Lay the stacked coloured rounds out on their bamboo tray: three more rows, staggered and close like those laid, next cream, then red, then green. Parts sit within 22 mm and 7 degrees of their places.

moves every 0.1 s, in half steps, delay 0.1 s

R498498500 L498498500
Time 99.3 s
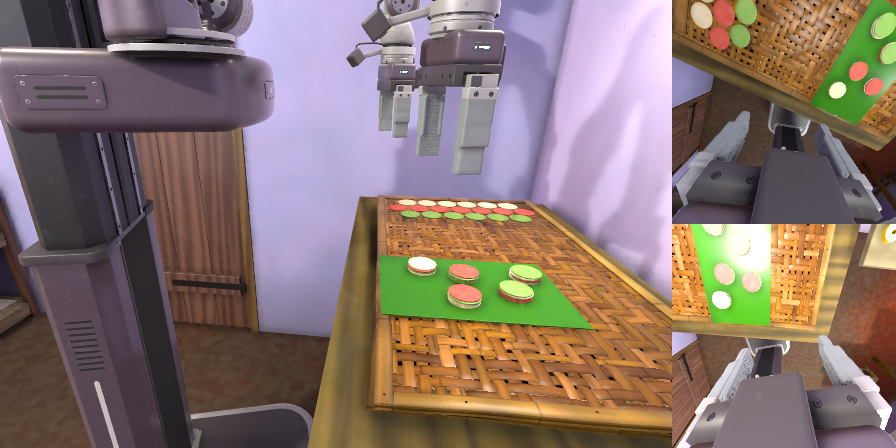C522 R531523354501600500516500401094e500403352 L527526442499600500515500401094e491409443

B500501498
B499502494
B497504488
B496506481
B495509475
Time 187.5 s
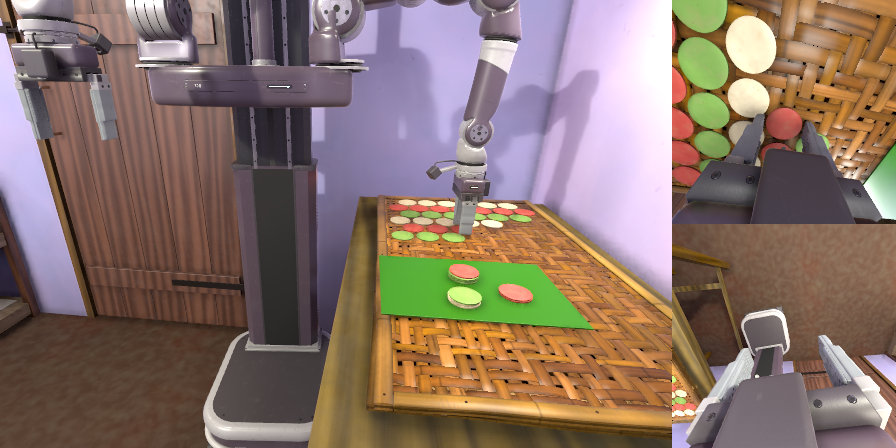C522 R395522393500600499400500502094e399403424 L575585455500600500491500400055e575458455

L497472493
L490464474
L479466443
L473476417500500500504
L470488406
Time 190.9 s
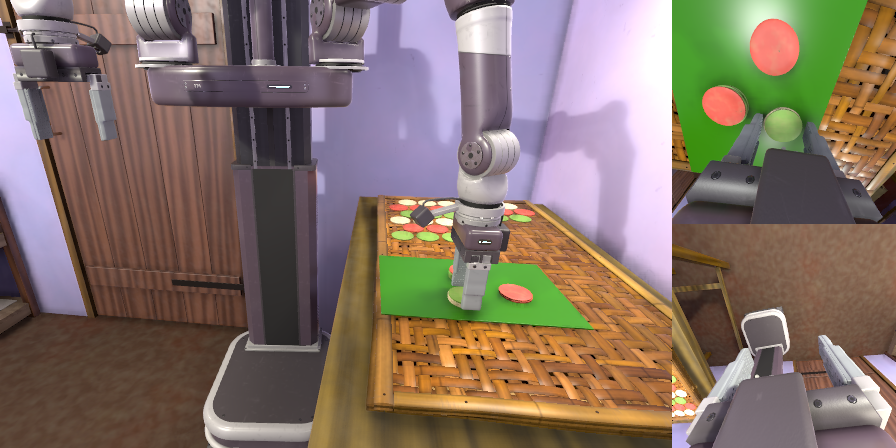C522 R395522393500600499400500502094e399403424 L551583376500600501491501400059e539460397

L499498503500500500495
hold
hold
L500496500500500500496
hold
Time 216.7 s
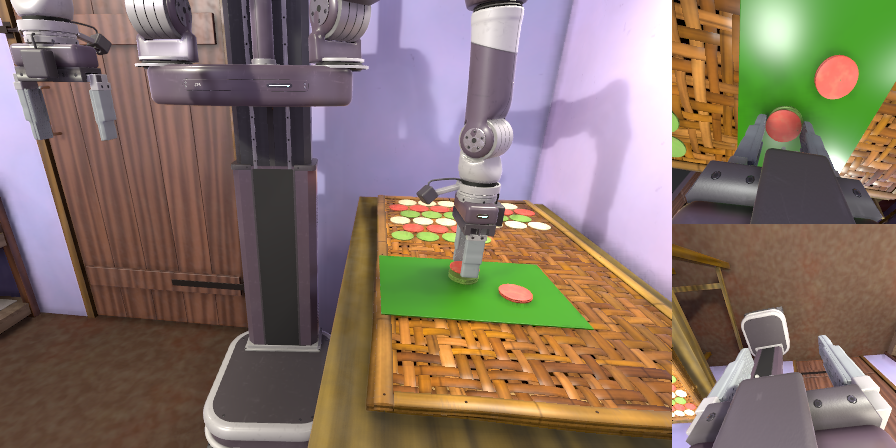C522 R395522393500600499400500502094e399403425 L558579396499600501491501400050e549454406

L535474568
L543486584
L547498588
L550502589
L550504589
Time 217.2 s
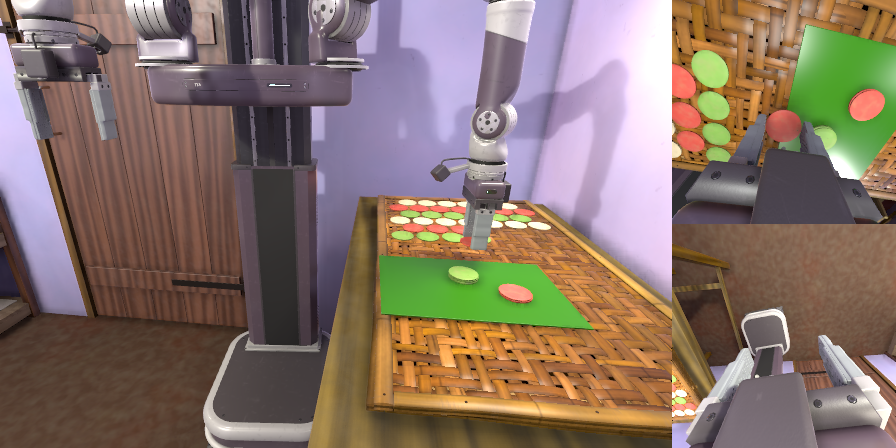C522 R395522393500600499400500502094e399403425 L568575416499600501491501400050e559449419

L552502588
L552502588
L552502590
L554504589e527510584
Re500500500 L552512584e517520581
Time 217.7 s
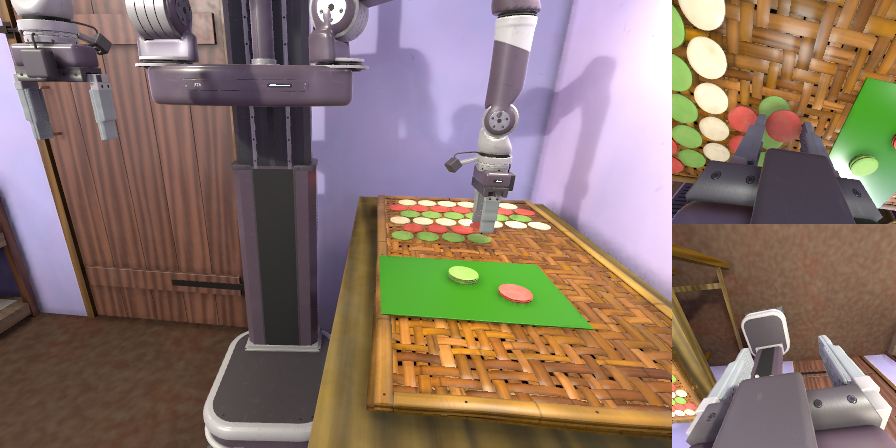C522 R395522393500600499400500502094e399403424 L582577440499600501491501400050e572450441

L545520576e514528571
L529526551
L511530523
L503522507
L499512503
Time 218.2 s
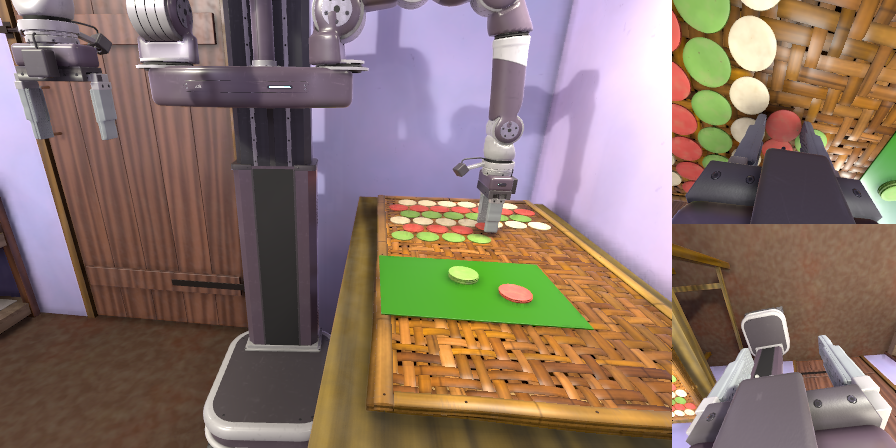C522 R395522393500600499400500502094e399403425 L590584453499600500491500400050e576457455

L498504501499500498500
L498500501
hold
hold
L498498501500500500505
hold
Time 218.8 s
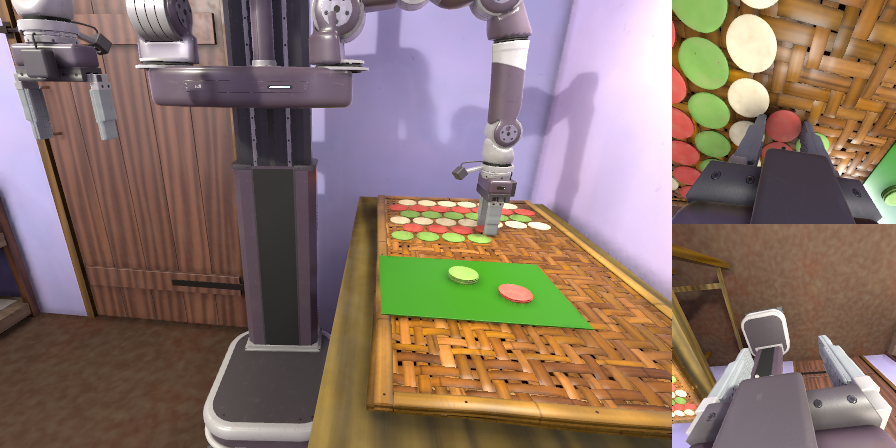C522 R395522393500600499400500502094e399403425 L590585454499600500491500400050e576459456

hold
hold
L499488498
L497470493
L492462470
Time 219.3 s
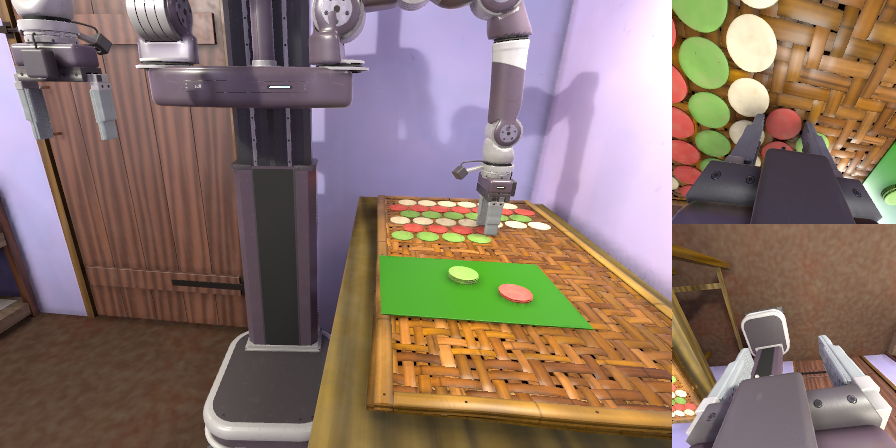C522 R395522393500600499400500502094e399403425 L590584453499600500491500400055e576458456

L483468437
L477480411500500500505
L477490398
L476498396
L476500396
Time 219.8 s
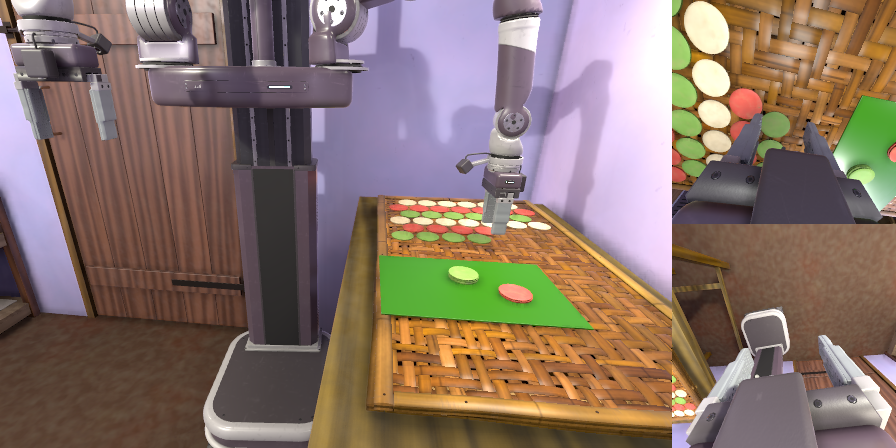C522 R395522393500600499400500502094e399403425 L586577435500600500491500400060e571452440

L476498396
L475498397
L476498396
L476498396498500501500
L476500396
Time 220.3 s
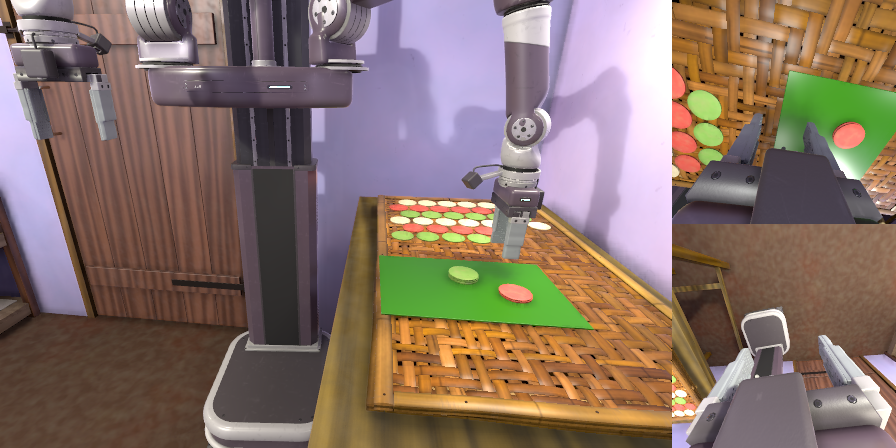C522 R395522393500600499400500502094e399403425 L580577407500600501491501400060e562454420

L476502399
L482504416
L485510441
L491514467
L496512487
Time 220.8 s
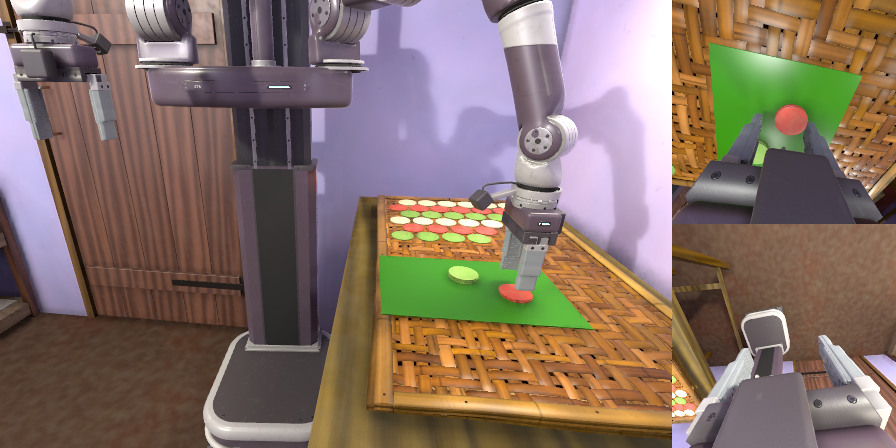C522 R395522393500600499400500502094e399403425 L575579383500600501491501400060e552460407

L499506498
hold
hold
hold
L498506501
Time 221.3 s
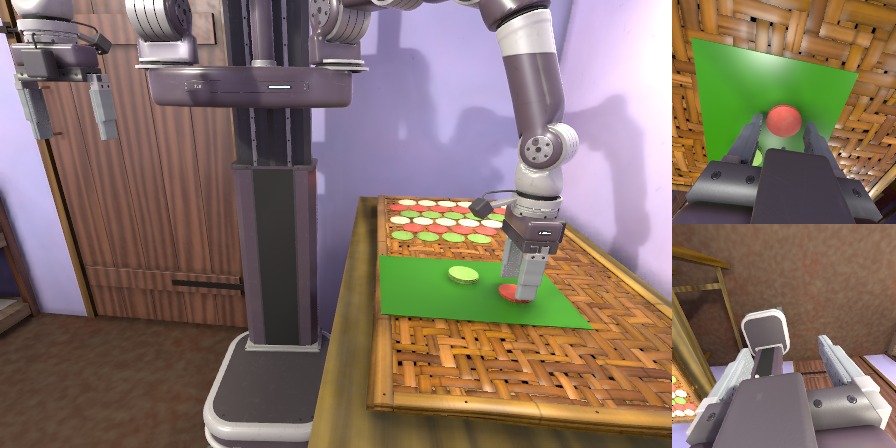C522 R395522393500600499400500502094e399403425 L574581381499600501491500400060e552463406

L500516500
L498512501
L499504503
L499500503
hold
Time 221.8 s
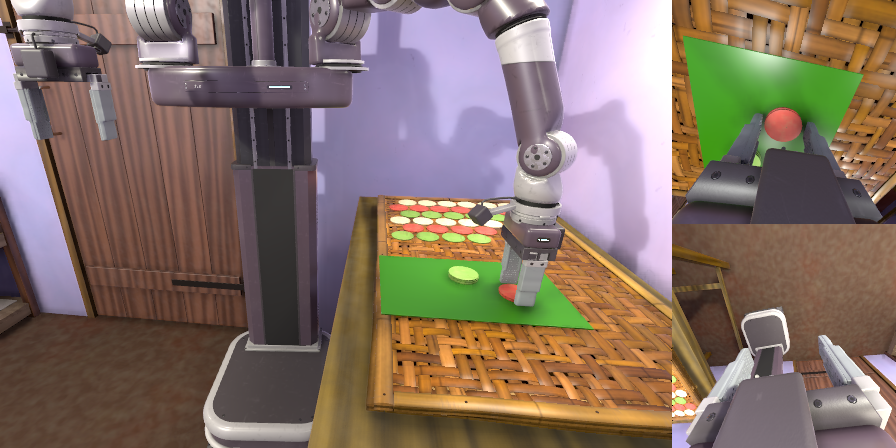C522 R395522393500600499400500502094e399403425 L574584381499600500491500400060e552465406

hold
L498498501500500500494
hold
hold
hold
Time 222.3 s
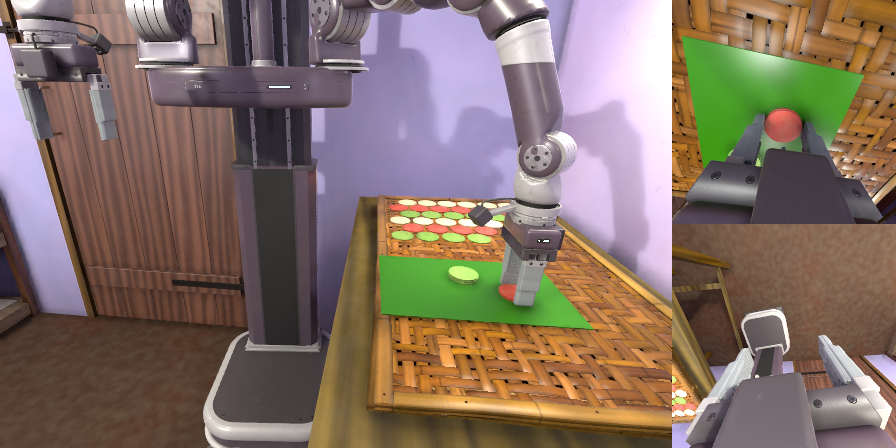C522 R395522393500600499400500502094e399403425 L574584381499600501491500400054e552466406

L499496503500500500496
hold
L498498501
hold
hold
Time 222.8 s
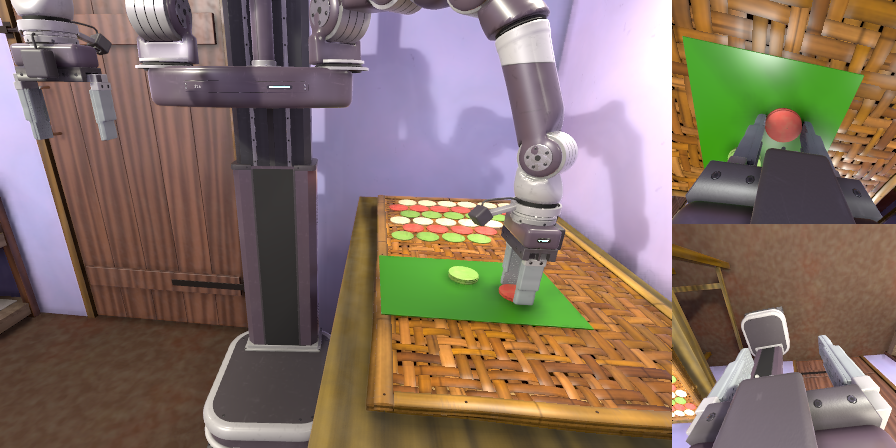C522 R395522393500600499400500502094e399403425 L574584381499600501491501400050e552466406

hold
L499494503
L500478509
L505462520
L520462550
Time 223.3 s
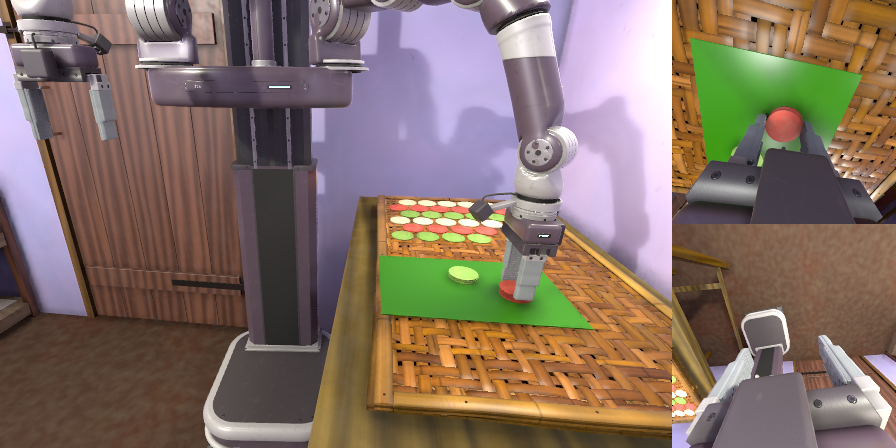C522 R395522393500600499400500502094e399403425 L575581382499600500491500400050e552464406

L534474584
L540486601
L541496604
L542500606
L542500606
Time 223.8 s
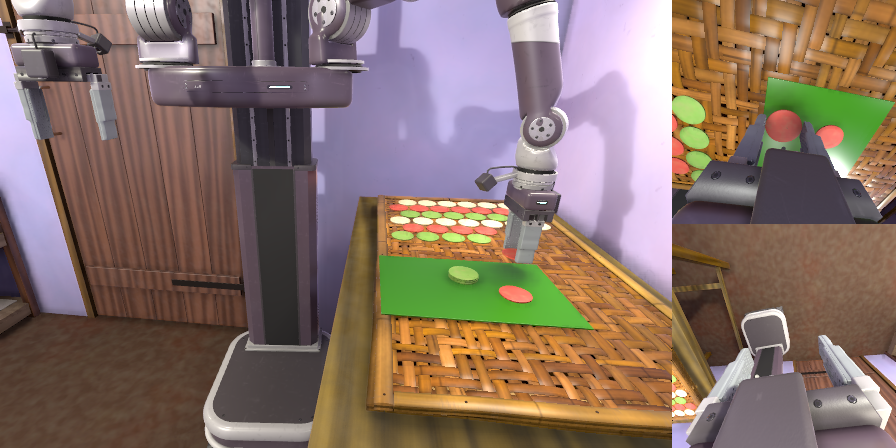C522 R395522393500600499400500502094e399403425 L585577405499600500491500400050e562455419

L541498604
L542498606
L543500608
L542502606
L541506604
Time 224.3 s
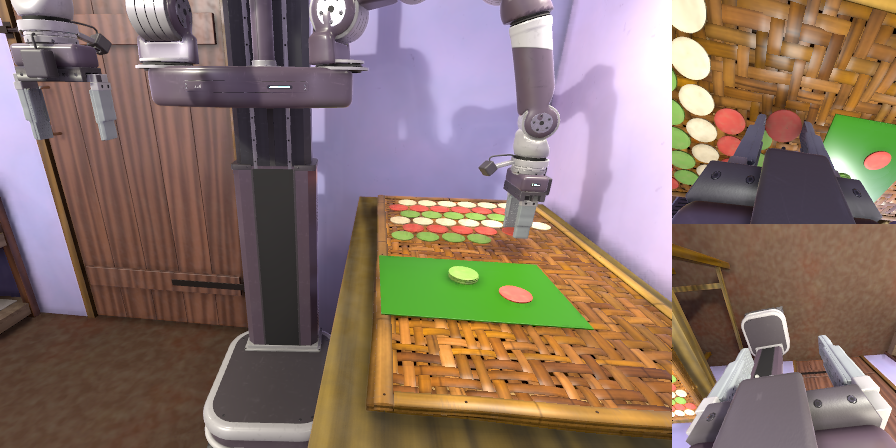C522 R395522393500600499400500502094e399403425 L597577434499600500491499400050e572455440

L539514599
L525526570
L515532540501500497500
L506526517
L502514504
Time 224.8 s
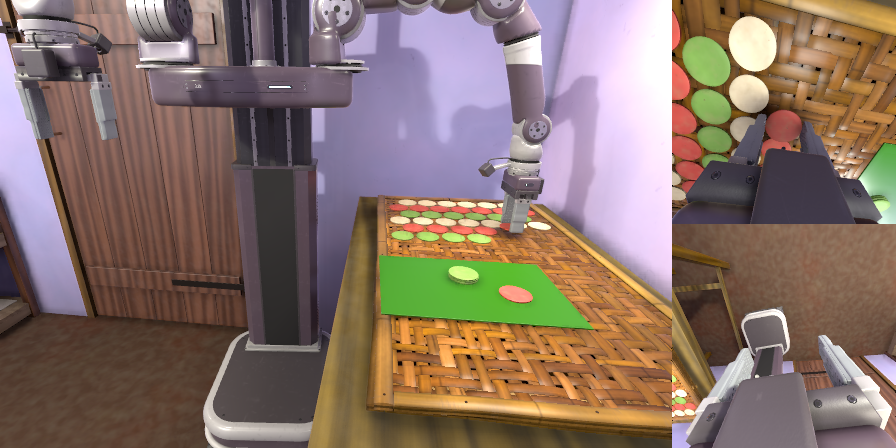C522 R395522393500600499400500502094e399403425 L604583452499600499491499400050e576461456

L500506500
hold
L498498501
hold
hold
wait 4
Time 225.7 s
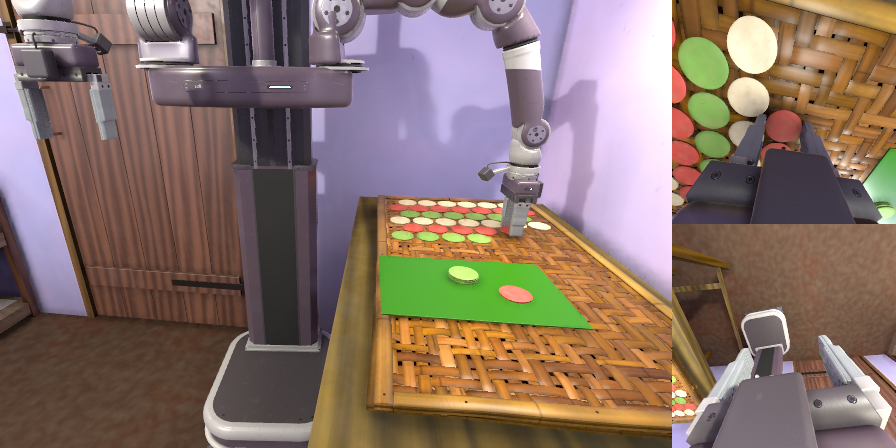C522 R395522393500600499400500502094e399403425 L605585452500600500491500400050e577464456

L500498500500500500505
hold
hold
hold
L496486497
L494468492
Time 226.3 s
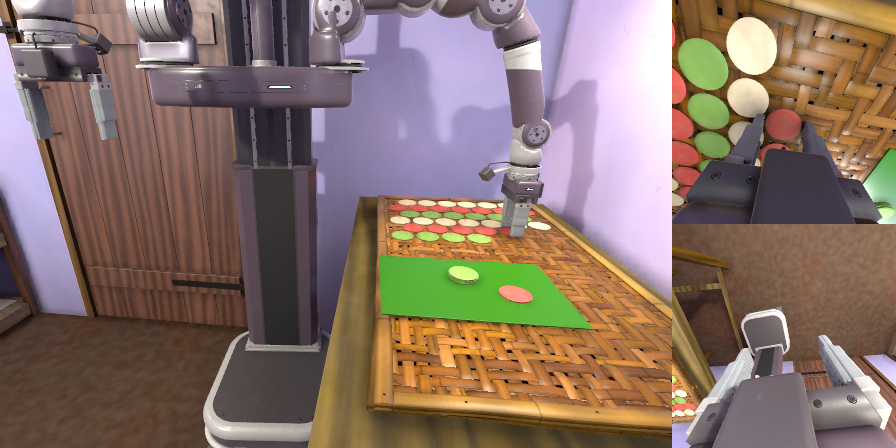C522 R395522393500600499400500502094e399403425 L605585452499600500491500400055e577464456

L483462470
L471468436
L462480412500500500504
L458492403
L457498401
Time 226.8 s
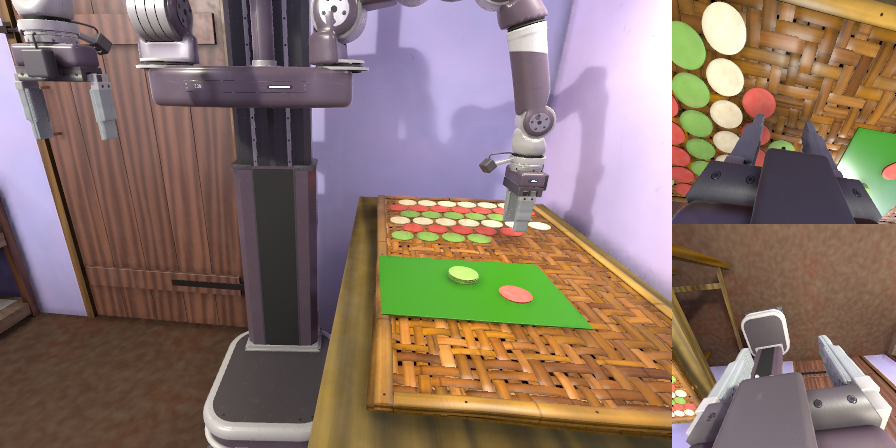C522 R395522393500600499400500502094e399403425 L599577439500600500491500400059e574455446

L456498399
L454498400
L454500400
L456500399
L456500399
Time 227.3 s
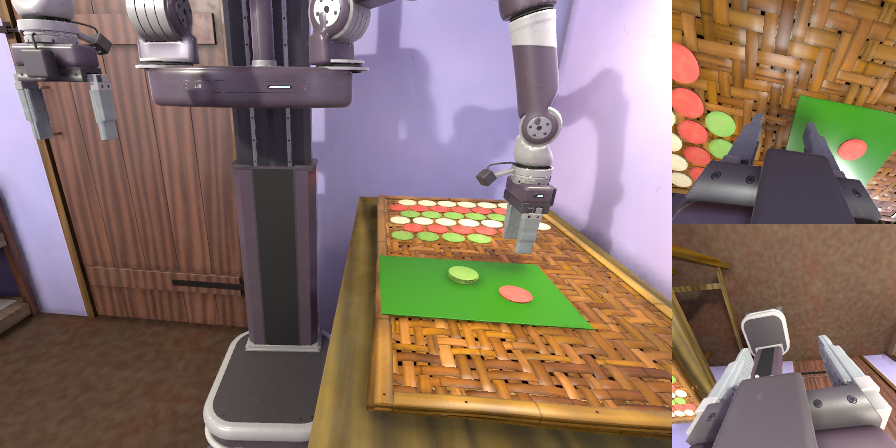C522 R395522393500600499400500502094e399403425 L588577412500600501491501400059e565455425

L457500401
L457502401
L462506416
L471510441
L483512466
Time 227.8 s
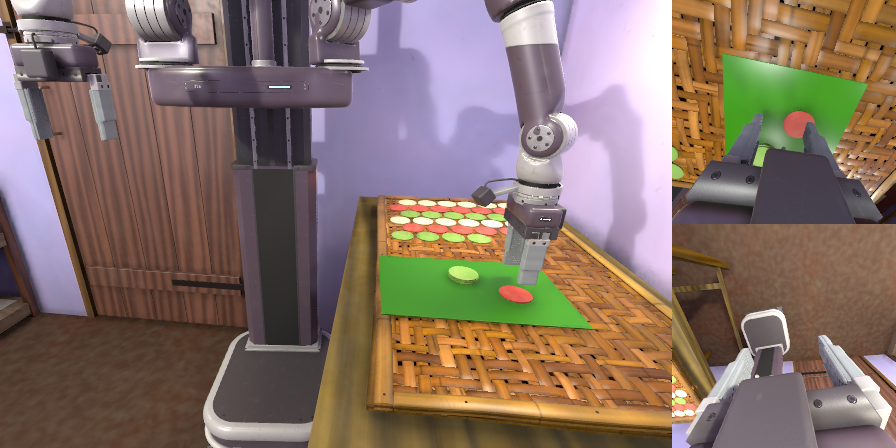C522 R395522393500600499400500502094e399403425 L577578385500600501491501400059e554460409

L494512487
L497506499
L498500501
hold
hold
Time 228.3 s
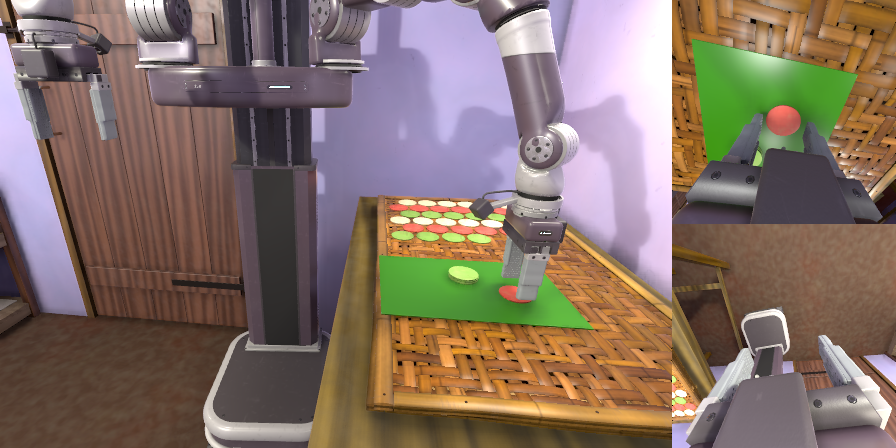C522 R395522393500600499400500502094e399403425 L575581381500600501491501400059e552463406

L498506501
L498514501
L498514501
L498510501
L498504501500500500500
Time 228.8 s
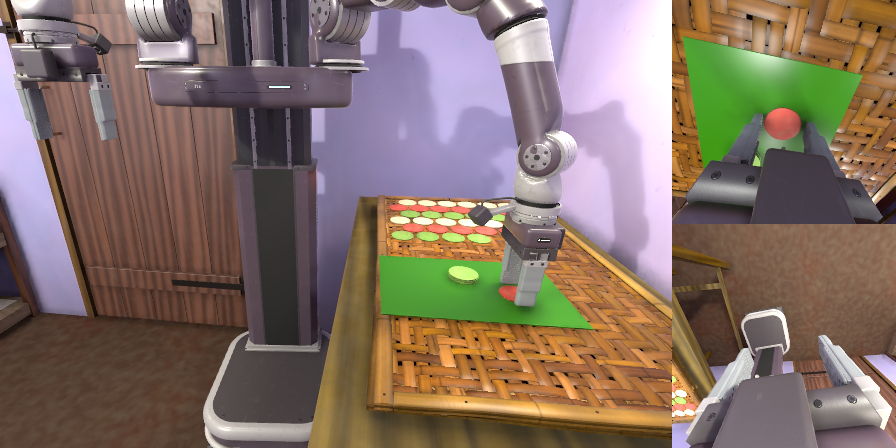C522 R395522393500600499400500502094e399403425 L575584381500600501491501400059e552466406

L499502503
hold
hold
L498498501500500500495
hold
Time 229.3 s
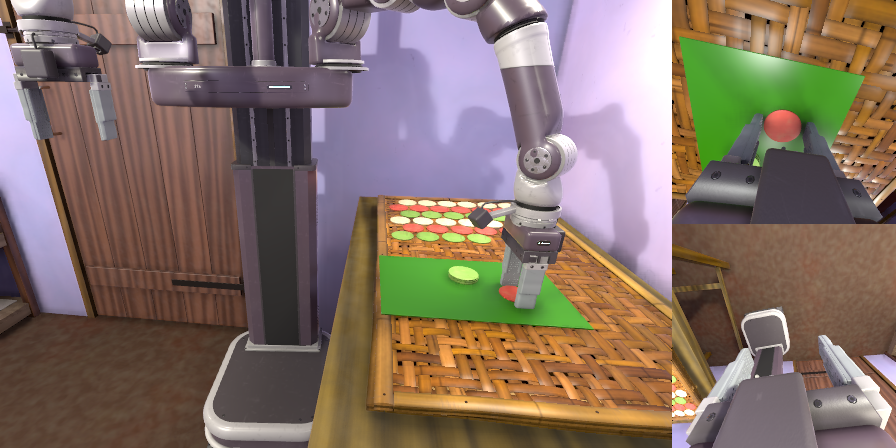C522 R395522393500600499400500502094e399403425 L575585381500600501491501400059e552467406

hold
hold
L499496503500500500496
hold
hold
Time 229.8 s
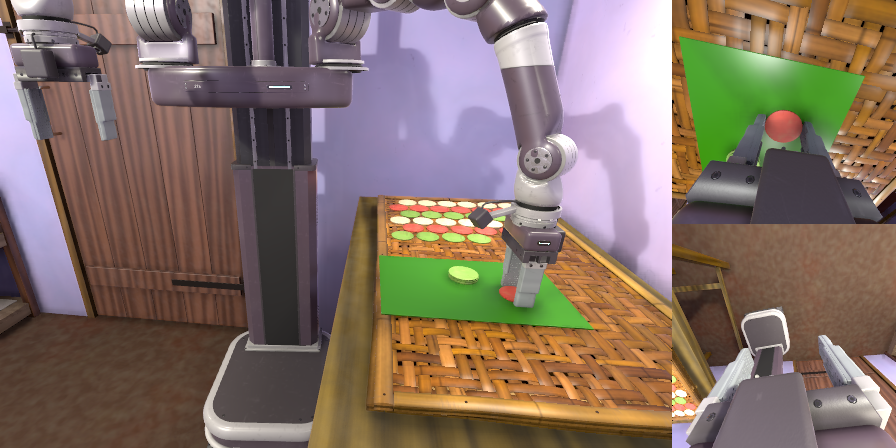C522 R395522393500600499400500502094e399403425 L575585381499600501491501400051e552467406

hold
L498498501
hold
L499494503
L501480506
L505464515
L523462542
Re501500502 L543470570e541464538
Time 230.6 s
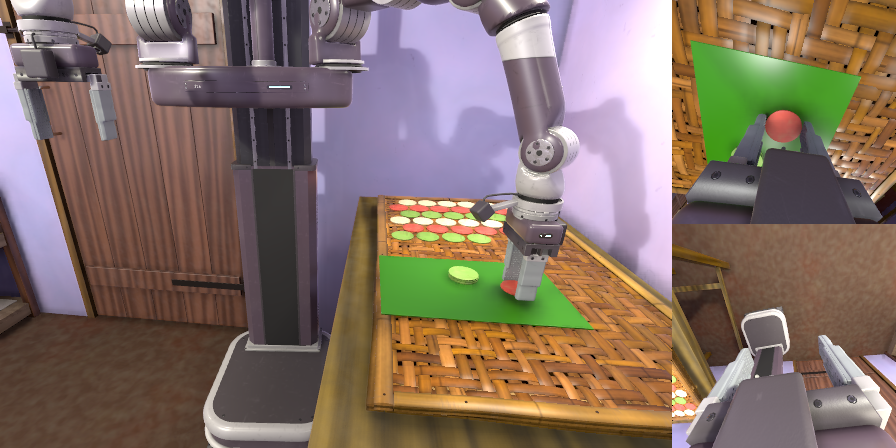C522 R395522393500600499400500502094e399403425 L575581382500600501491501400050e552463407

L552484586
L555494591
L556498588
L555498591
L555498591
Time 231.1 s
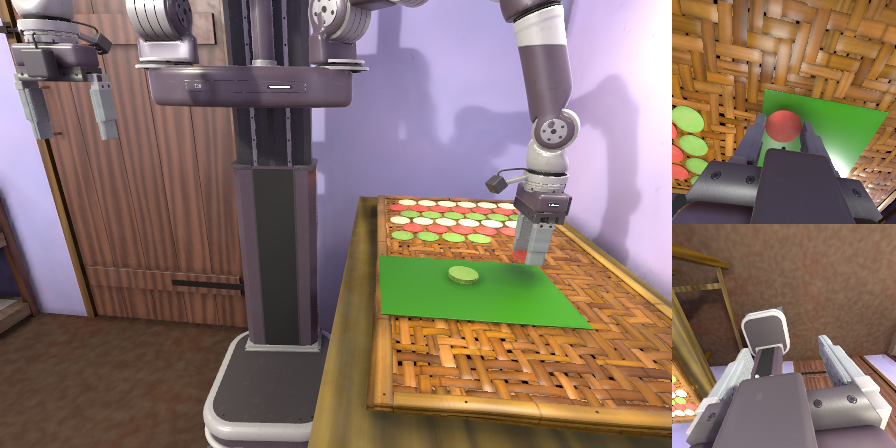C522 R395522393500600499400500502094e399403425 L590577404499600500491500400050e564457421

L556498593
L556498593
L555498591
L555498591
L555500591
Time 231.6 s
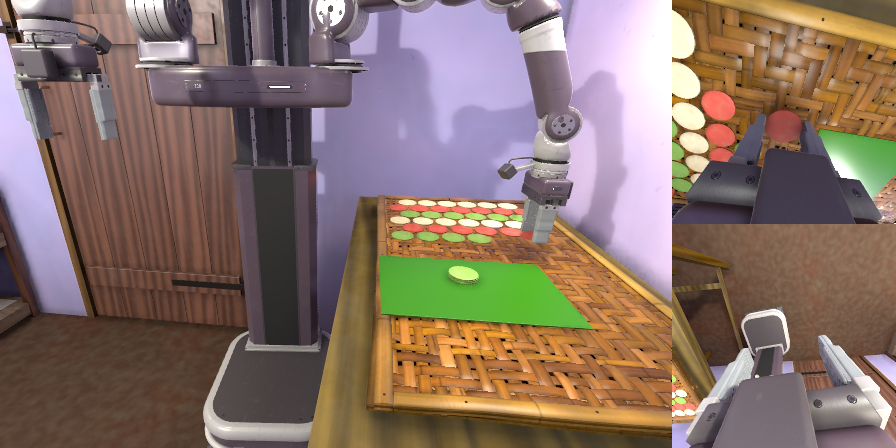C522 R395522393500600499400500502094e399403425 L605577428499600500491500400050e573459440

L554506589
L551516582
L534526557
L516530528
L504522509
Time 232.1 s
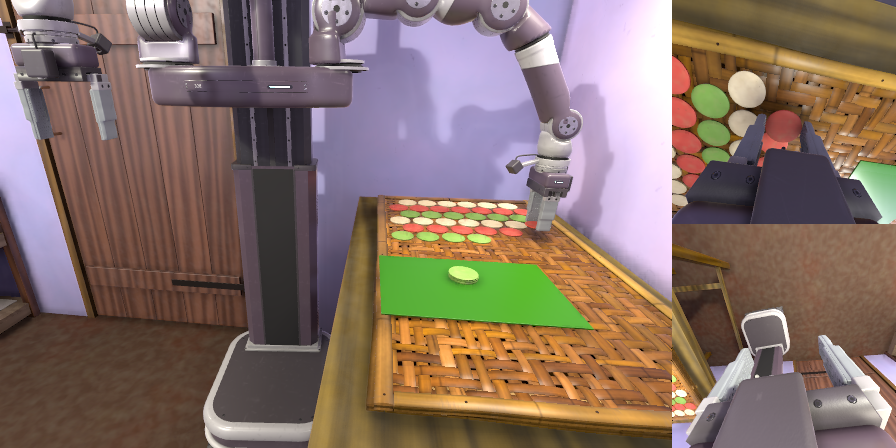C522 R395522393500600499400500502094e399403425 L618581450499600500491500400050e578468455

L501512502
L500506500
hold
L498498501
hold
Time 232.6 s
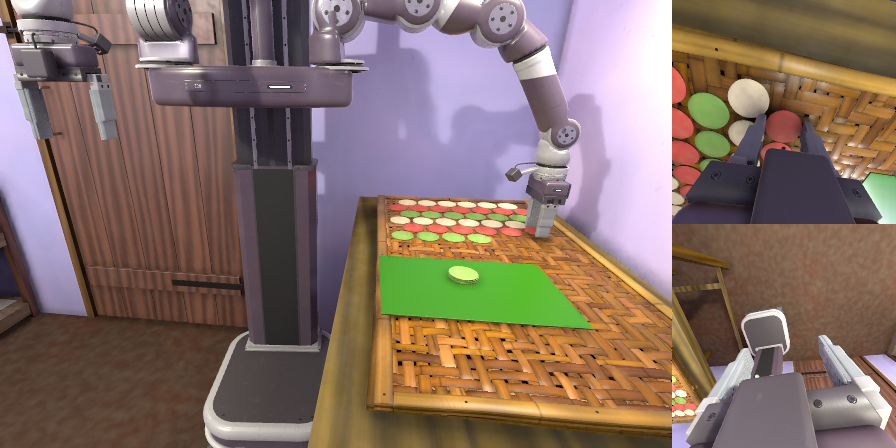C522 R395522393500600499400500502094e399403425 L619585451499600500491500400050e578472456

L498498501499500498505
hold
L497494499
L495478498
L487464491
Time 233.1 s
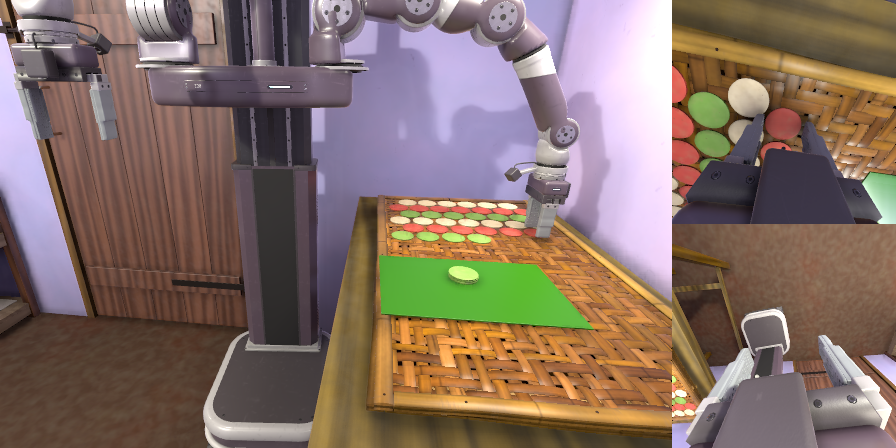C522 R395522393500600499400500502094e399403425 L619584450500600500491500400055e578471456

L464464471
L440470449501500502504
L427482435
L422492431
L420498430
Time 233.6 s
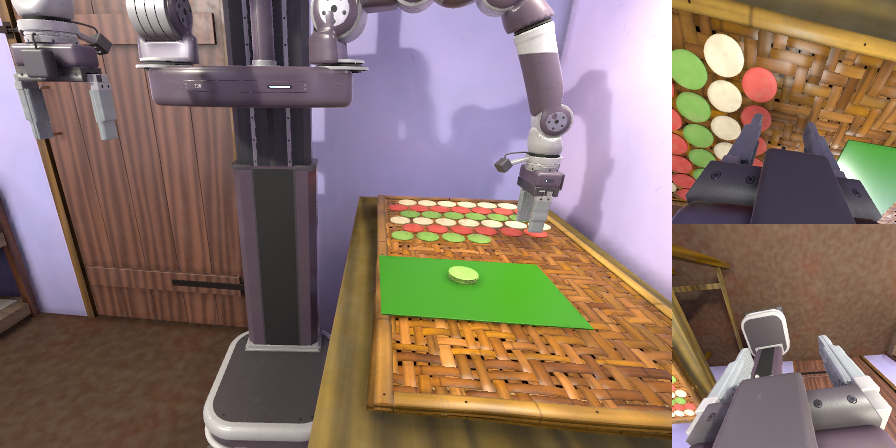C522 R395522393500600499400500502094e399403425 L606577439500600501491501400059e575458448

L420498432
L420498432
L420498430
L420498430
L420498430
